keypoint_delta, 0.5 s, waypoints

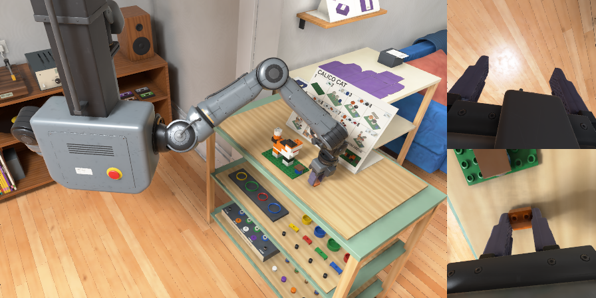R 383 942 998, -10 98 17, 86 0 51, 31. L -494 1153 1428, 0 100 0, 100 0 -8, 94. Base. Camera 1755, 2 62 78, 100 -2 0

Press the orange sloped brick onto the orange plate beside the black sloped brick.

R499477501510500507490500493 L500500500
